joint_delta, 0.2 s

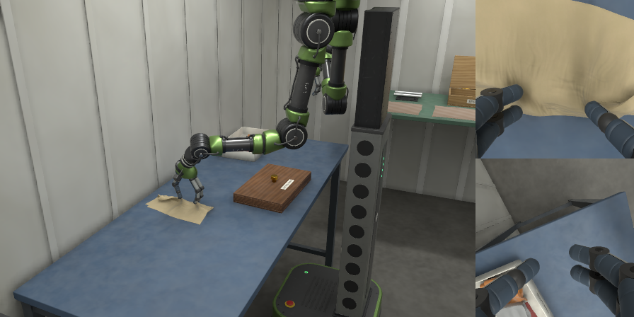R joints 64 -3 135 28 -102 147, 278 -509 1129, -1 0 -100, -95 30 1, 30, tips 0 -24 146, 12 23 147, -12 23 147. L joints 33 4 87 26 -60 137, 491 437 899, -1 0 -100, 100 -6 -1, 62, tips 0 39 146, 12 -40 147, -12 -40 147. Torso joints 783. Base. Camera -344 1757 1690, 39 -84 -38, -91 -42 -1

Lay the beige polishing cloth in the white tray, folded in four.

R500500500500500500501t500500500i500500500m500500500 L499502473507524487505t500503500i500498500m500498500
